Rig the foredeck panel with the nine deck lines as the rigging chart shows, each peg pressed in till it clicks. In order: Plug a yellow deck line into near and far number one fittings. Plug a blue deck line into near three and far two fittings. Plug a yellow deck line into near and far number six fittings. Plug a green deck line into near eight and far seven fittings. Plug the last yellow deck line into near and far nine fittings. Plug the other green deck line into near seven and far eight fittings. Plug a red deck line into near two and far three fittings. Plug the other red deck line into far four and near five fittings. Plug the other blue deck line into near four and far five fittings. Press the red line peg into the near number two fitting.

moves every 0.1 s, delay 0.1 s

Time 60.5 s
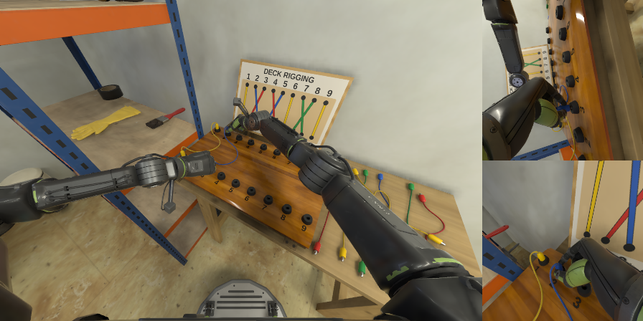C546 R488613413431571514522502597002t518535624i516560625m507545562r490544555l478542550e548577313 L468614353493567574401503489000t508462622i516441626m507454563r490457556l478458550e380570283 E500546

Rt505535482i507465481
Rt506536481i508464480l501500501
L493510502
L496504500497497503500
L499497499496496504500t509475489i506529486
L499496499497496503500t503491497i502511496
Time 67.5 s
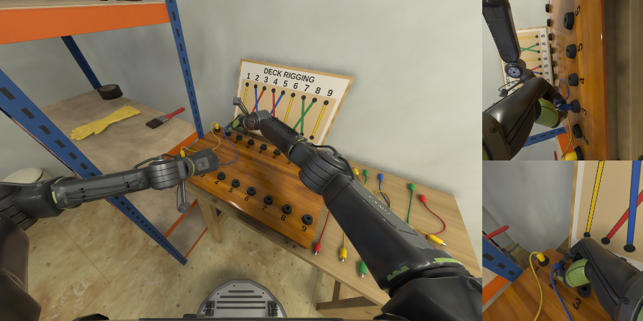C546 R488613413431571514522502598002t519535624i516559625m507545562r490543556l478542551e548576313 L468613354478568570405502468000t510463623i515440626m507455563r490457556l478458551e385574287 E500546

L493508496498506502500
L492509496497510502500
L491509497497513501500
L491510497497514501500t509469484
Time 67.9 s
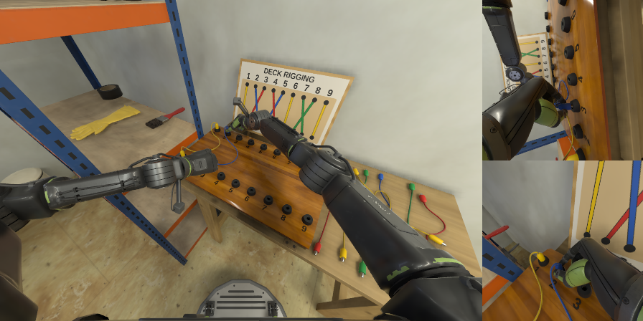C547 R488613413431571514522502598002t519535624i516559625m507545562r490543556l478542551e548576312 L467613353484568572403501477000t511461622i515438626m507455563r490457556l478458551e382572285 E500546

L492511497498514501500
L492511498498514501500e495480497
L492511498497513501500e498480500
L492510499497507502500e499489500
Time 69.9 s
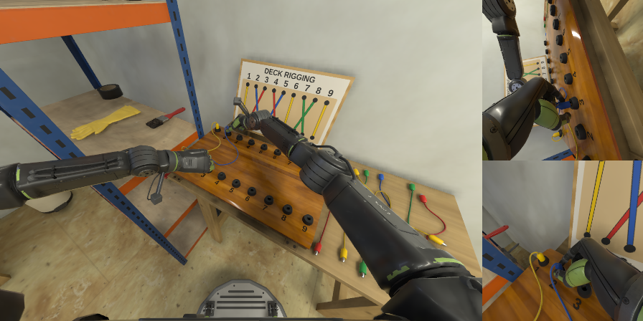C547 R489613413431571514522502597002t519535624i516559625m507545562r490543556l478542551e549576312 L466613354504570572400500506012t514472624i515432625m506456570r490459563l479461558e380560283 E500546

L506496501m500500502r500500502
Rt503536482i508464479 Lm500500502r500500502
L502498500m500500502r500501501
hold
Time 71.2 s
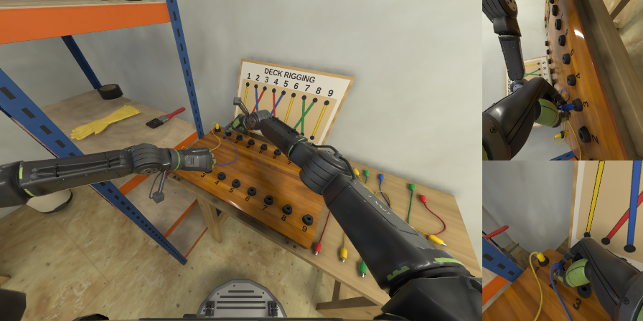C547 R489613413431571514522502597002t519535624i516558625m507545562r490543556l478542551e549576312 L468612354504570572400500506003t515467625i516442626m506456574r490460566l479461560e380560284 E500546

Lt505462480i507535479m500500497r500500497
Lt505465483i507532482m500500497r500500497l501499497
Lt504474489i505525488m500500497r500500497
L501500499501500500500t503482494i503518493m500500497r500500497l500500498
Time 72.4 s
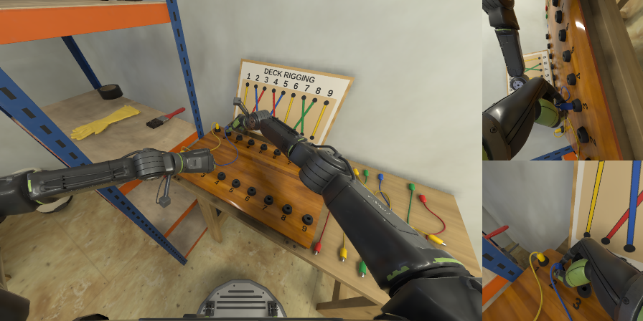C546 R489613413431571515522502597002t519535624i516559625m507545562r490543556l478542551e549576313 L468613355498567574400502495000t511463623i516442625m507455563r490459557l478459551e380565283 E500546

L499508500499484501500r499499499
L499509500499484501500
L499509500499485501500
L498508500499490501500t512467483r500499500
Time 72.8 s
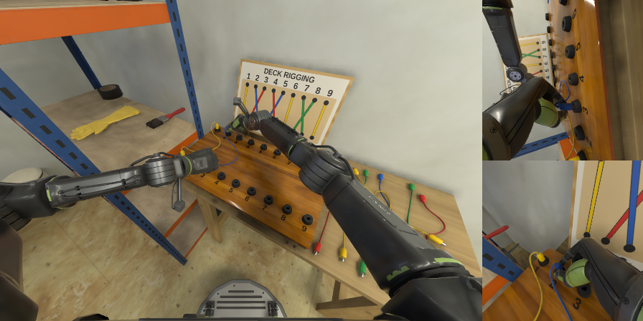C546 R489613413431571515522502597002t519535624i516559625m507545562r490543556l478542551e548576313 L468613355482567572403502474000t510462623i516442625m507455563r490458556l478458551e384572286 E500546

L498508499499495501500
L499505498t508473485i506528482
Lt509474486i506527483
Lt505509505i498489503m500501512r500503510l501502508
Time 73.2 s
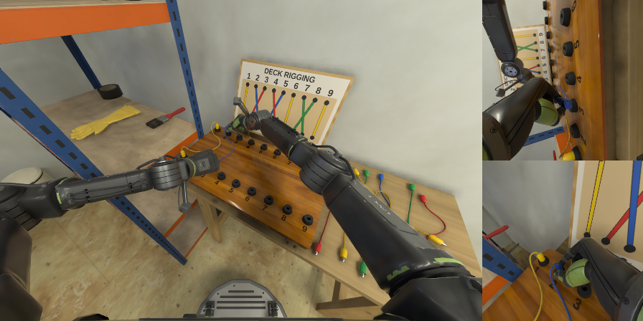C547 R489613413431571514522502597002t519535624i516558625m507545562r490543556l478542551e549576312 L468615355477567570405501468000t509453619i518452622m507455563r490457556l478458551e386575287 E500546

Lt506526507i496474506
L502499500
L502497500
L502496500i499493501
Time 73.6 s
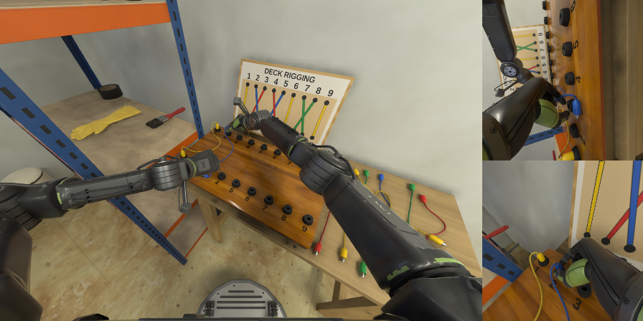C547 R489613413431571514522502597002t519535624i516558625m507545562r490543556l478542551e549576312 L468615355477568570405501467010t514470624i515435625m507456574r490460566l479461559e386575288 E500546

L501494499i500498500
L502492498
L503492497
L503493497
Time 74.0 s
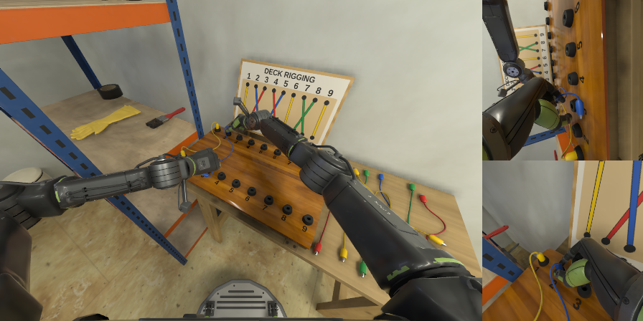C547 R489613413431571514522502597002t519535624i516558625m507545562r490543556l478542551e549576312 L468613354477567570405501468015t515474625i515432625m507456575r490460566l479460559e386574288 E500546

hold
L501498498
hold
hold
L501499499t500497500i500501501
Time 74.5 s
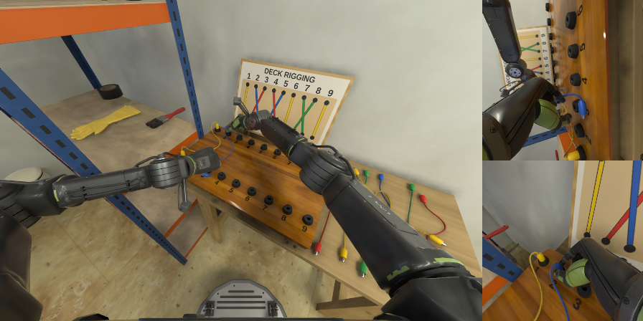C547 R489613413431571514522502597002t519535624i516558625m507545562r490543556l478542551e549576312 L468612354477567570405501468016t515474625i515432625m507456575r490460566l479460559e386574288 E500546

Lt500494500i500503501
Lt500494500i500505500
Lt500495500i500507500
Lt500495500i500507500
Lt500495500i501506500
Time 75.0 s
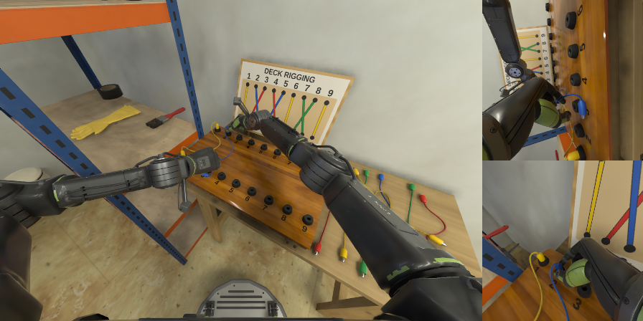C547 R489613413431571514522502597002t519535624i516558625m507545562r490543556l478542551e549576312 L468612354477567570405501467007t515468625i515437626m507456575r490460566l479460559e386574288 E500546

Lt500495500i501507500
Lt500495500i501507500
Lt500495500i501507500
Rt502535482i508464478 Lt500495500i501507498
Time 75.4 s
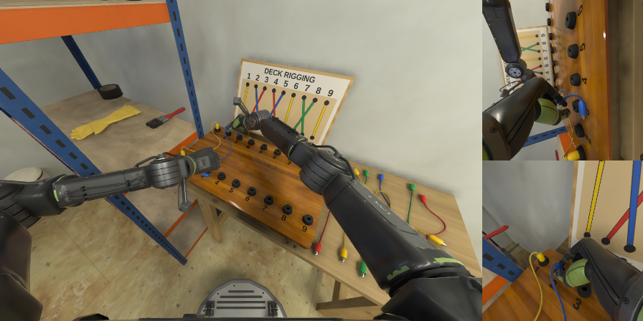C547 R489613413431571514522502597002t519535624i516558625m507545562r490543556l478542551e549576312 L469612354477567570405501467000t515462625i516445626m507456575r490460566l479460559e386574288 E500546

Lt500494500i501506498
Lt500493500
Lt500493499
L501498499
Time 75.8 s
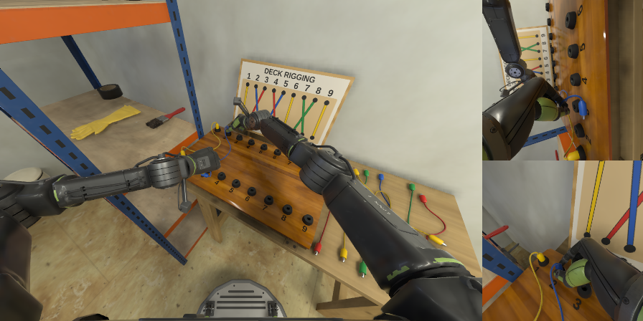C547 R489613413431571514522502597002t519535624i516558625m507545562r490543556l478542551e549576312 L469612354477567570405501468000t515459626i517448626m507456575r490460566l479460559e386574288 E500546

hold
hold
L501498499t501490497i501505498m500500499
L501497499t501486496i501509497m500500497r500499498l500500498
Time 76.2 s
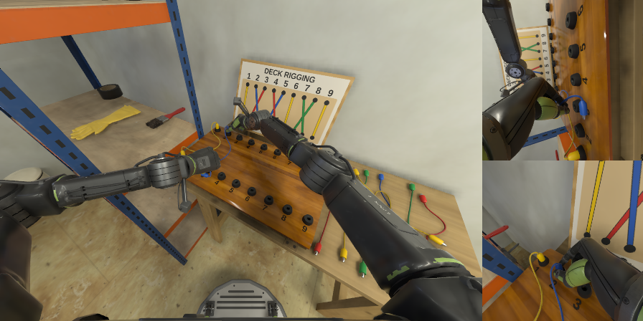C547 R489613413431571514522502597002t519535624i516558625m507545562r490543556l478542551e549576312 L469612354477567570405501468000t515458626i517447626m507456575r490460566l479460559e386574288 E500546

L501495498t501483494i502513495r500500497
L500493497i502514495m500500497r500500497l501500497
L499490497t502485495m500500497r500500497
L498486497m500500497r500500497l501499498
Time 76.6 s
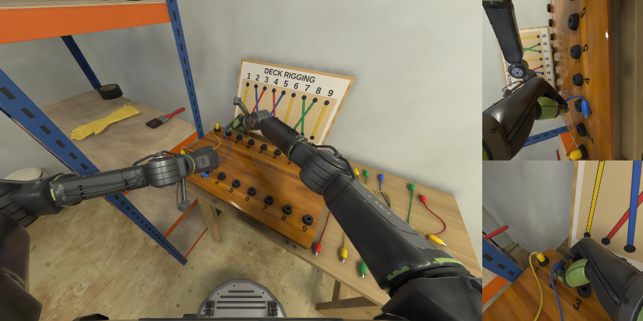C547 R489613413431571514522502597002t519535624i516558625m507545562r490543556l478542551e549576312 L468610353477568570405501468000t514455625i516446626m507456571r490460563l479460556e386573288 E500546

L498484496m500500497r500500497l500500498
L499483497m500500497r500500497l500500498
L500482499m500500497l500500498
L499481501m500500497r500499497l500499498
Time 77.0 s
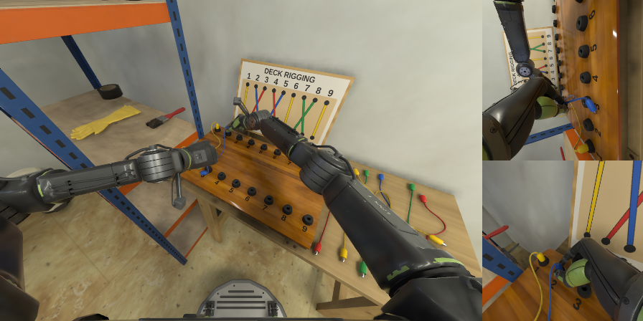C547 R489613413431571514522502597002t519535624i516558625m507545562r490543556l478542551e549576312 L467603352477567570405501468000t514455625i516446626m507455568r490460559l479460554e385570288 E500546

L499480502m500500497l500499498e499487502
L500481503m500500497e500486503
L500481504m500500497r500499499l500499499
L501483504
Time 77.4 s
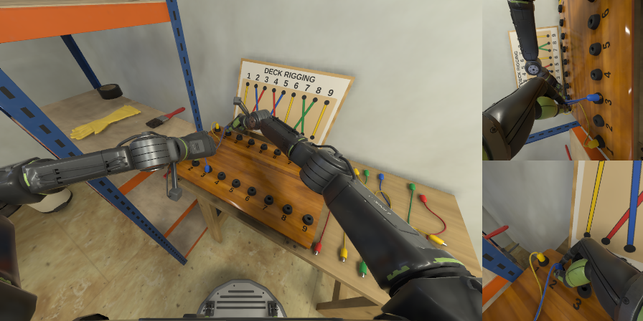C547 R489612413431571514522502597002t519535624i516558625m507545562r490543556l478542551e549576312 L467595354477567570405501468000t514455625i516446626m507455564r490459557l478459552e384564288 E500546

L502485504r500499499
L503488504500500500500r500499499
L503491504
L503494503r499499499
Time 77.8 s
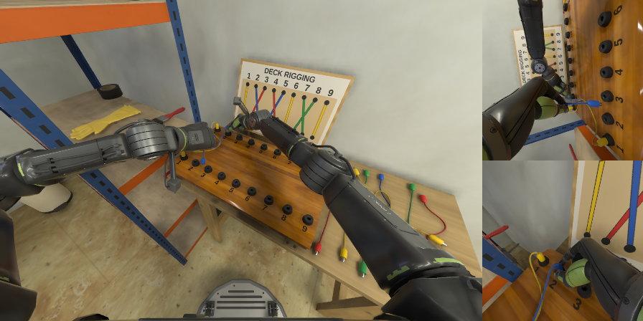C547 R489612413431571514522502597002t519535624i516558625m507545562r490543556l478542551e549576312 L467590356477568570405501468000t514455625i516446626m507455563r490458556l478458551e385561290 E500546

L502496502
hold
hold
hold
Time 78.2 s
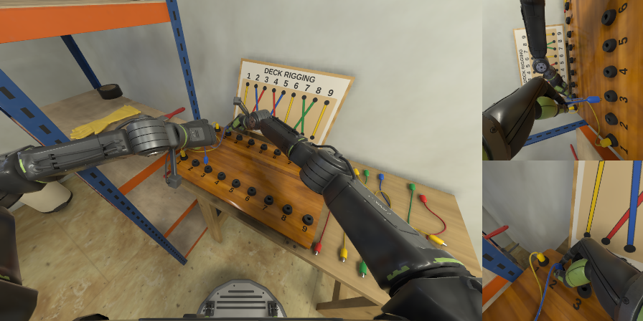C547 R489612413431571514522502597002t519535624i516558625m507545562r490543556l478542551e549576312 L468588357477568570405501467000t514455625i516446626m507455563r489457556l478458551e386560290 E500546

hold
hold
hold
hold
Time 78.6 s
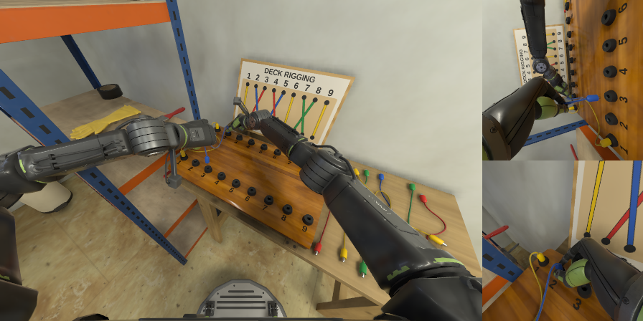C547 R489612413431571514522502597002t519535624i516558625m507545562r490543556l478542551e549576312 L468588357477568570405501467000t514455625i516446626m507455563r489457556l478458551e386560290 E500546

hold
hold
hold
hold
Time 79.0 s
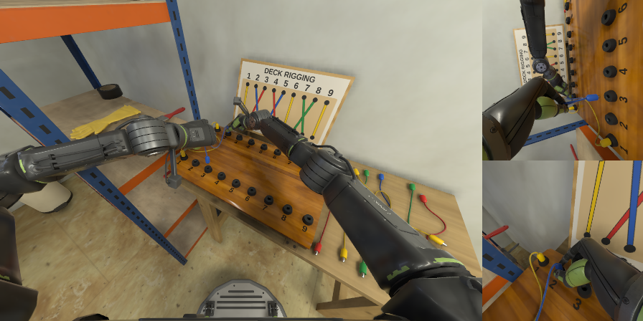C547 R489612413431571514522502597002t519535624i516558625m507545562r490543556l478542551e549576312 L468588357477568570405501467000t514455625i516446626m507455563r489457556l478458551e386560290 E500546

hold
hold
R498505495501500501500
R497510493 Lt503476490i504524490m500500501r500500501
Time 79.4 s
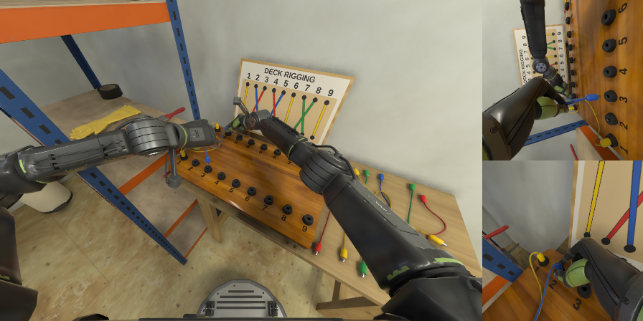C547 R489612413431571515522502597002t519535624i516558625m507545562r490543556l478542551e549576312 L468588357477568570405501467000t514455625i516446626m507455563r489457556l478458551e386560290 E500546

R497511493501500500500 L502499499t505463481i507535480l501500501
R497511494 Lt506459477i508539476
R496511495t501537481i507465480 Li508539475m500500499l501500500
Rt500529487i505472487 Lr500499499l500500499
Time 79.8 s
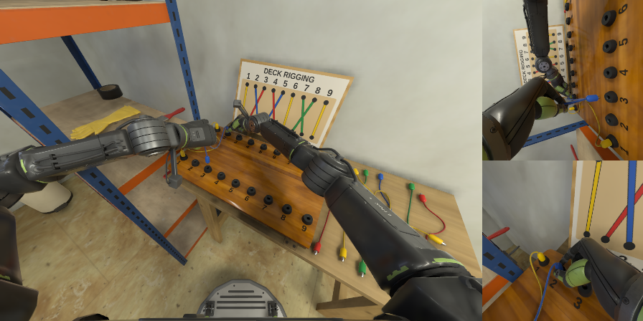C546 R488613413430569517523499597002t519535624i516559625m507545562r490543556l478542551e550578312 L468588357477568570405501467000t512454625i517448626m506455564r490457557l478458552e386561291 E500546

R499504496497499499500t500510497i501490497
R501498498496499499500t500499500i500501500 Li508537476
R500497499t500497500i499502500
R501496498t501496500i500504500
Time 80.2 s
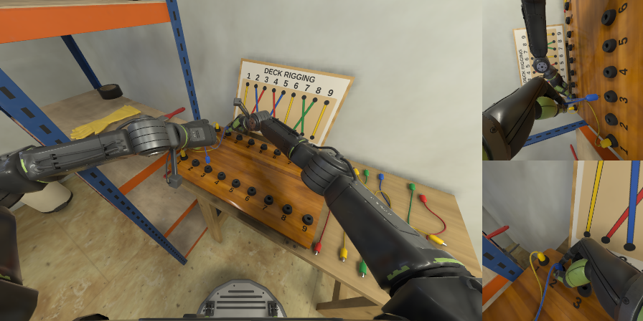C547 R489613413431570515522502597005t519533625i516560625m507545562r490543556l478542551e550577312 L468589357477568570405501467000t511454624i517448626m506454563r490457556l478458551e386561291 E500546

R504491497t498491500i499509500m500499505r500498504l501498502
R508487496t497493500i500509500m500499504r500499504l501497503 L501498498
R513483492i500504500m499499508r500498507l500499504 L500500499
R516481486500499500500t498500500m499499507l500499503e533496500 L499501499
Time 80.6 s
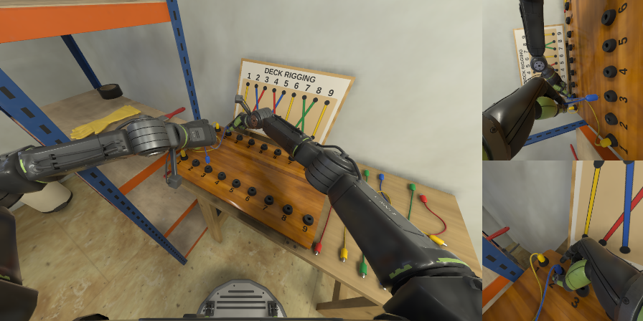C547 R491610412431570514522502597016t517525624i515570625m507544566r490541559l479539553e553577312 L468588357477568570405501467000t511454624i517448626m506454563r490457556l478458551e386560290 E500546

R517481477m500500506r500500504 L499502499
R516482467500498500500t499501500m500500502r500500502l500500502 L500502499
R513486459501497500500t499500500i499499500m500500502r500500502l501500502 L500502499
R510489454501497500500 L500502499
